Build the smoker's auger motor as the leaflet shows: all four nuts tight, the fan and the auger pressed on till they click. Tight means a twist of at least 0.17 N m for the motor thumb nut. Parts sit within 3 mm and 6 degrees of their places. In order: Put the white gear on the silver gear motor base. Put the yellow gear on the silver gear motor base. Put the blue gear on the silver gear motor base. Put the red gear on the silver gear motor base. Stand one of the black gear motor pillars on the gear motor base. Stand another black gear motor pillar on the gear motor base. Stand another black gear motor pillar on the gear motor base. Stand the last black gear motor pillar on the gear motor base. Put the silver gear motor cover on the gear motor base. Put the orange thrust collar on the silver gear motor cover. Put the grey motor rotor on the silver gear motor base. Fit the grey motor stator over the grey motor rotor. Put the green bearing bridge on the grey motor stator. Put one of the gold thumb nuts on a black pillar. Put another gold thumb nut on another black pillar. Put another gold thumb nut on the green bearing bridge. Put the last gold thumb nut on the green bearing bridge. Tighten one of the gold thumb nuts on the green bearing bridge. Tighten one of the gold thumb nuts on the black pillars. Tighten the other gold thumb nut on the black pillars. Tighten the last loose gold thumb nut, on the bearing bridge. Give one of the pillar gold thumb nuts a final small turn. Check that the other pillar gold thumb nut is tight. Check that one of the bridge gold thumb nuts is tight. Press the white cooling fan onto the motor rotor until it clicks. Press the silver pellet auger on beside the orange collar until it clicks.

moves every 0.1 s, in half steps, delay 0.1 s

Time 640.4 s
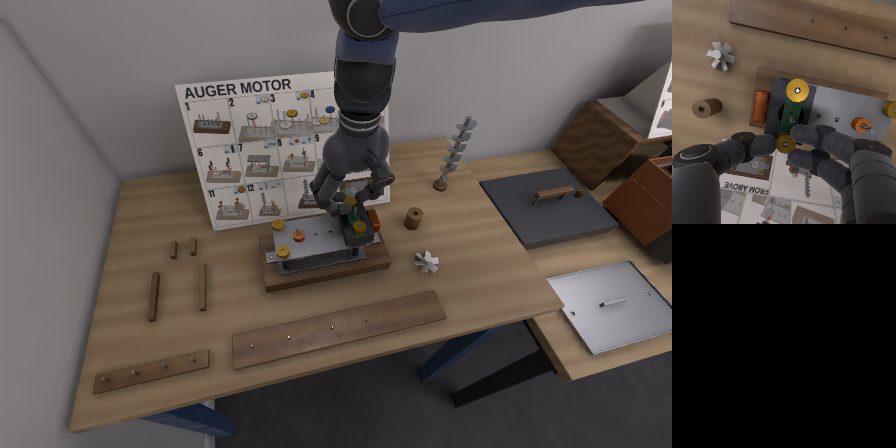C553 R510617351501600500407501463012t500481658i515517660m485515660e605495313

Ri500492496
Rt500510495i500490496m500493497
Rt500512494i500489495m500492496
Rt500513493i500488494m500491496
Rt500514492i500487493m500490495
R498496496500502500500
R498496496500514500500
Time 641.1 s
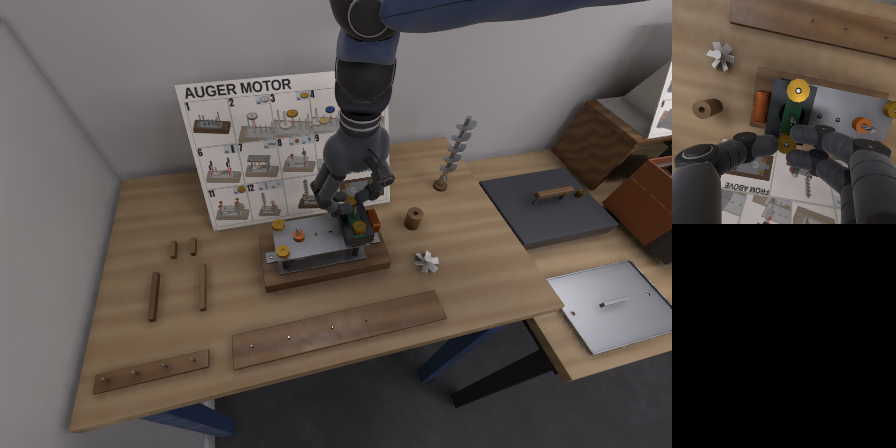C553 R510617351501600500407501464010t500482657i515516660m485513659e605495313

R500496496500528500500i500487494e501508502
R500496496500536500500
R498496496500538500500
R498496496500538500500
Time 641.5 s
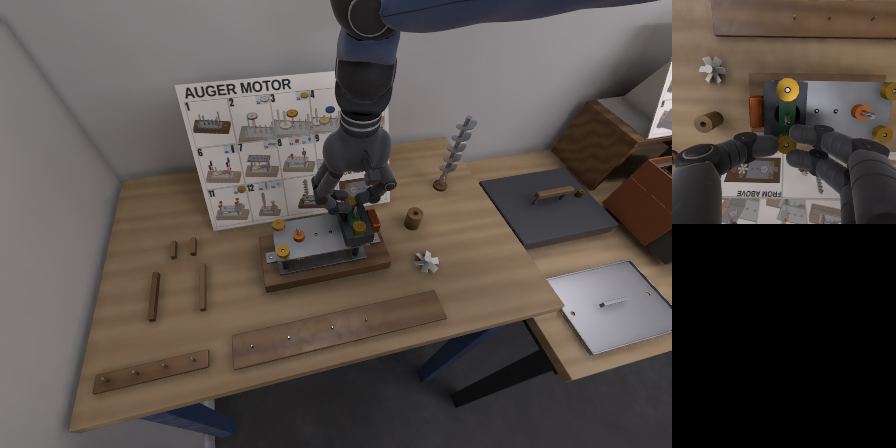C553 R510617351501600500401501484009t500483657i515515659m485514659e606495313

R498496496500536500500
R498496496500534500500e496500500
R498496496500532500500e494482496
R498496496500520500500
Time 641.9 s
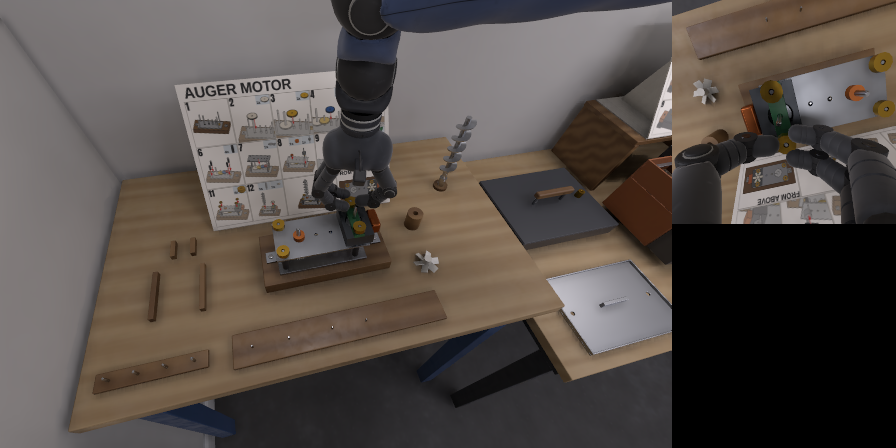C553 R510617351501600499401501510008t500483657i515514659m485514659e606497313

hold
hold
R499496498500516500500
R498496496500530500500
